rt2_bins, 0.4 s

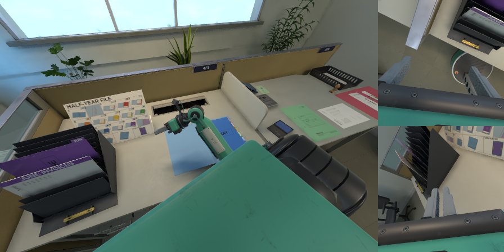R 509 -123 232, 39 80 -45, 56 -59 -58, 8. L 481 538 433, 0 0 -100, 0 -100 0, 110. Base. Head -34 50. Camera 117 -41 719, 53 -36 -77, -56 -83 0

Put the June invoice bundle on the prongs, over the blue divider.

0 135 195 136 107 104 179 234 128 128 128 128 128 128 0 128 128 128 128 128
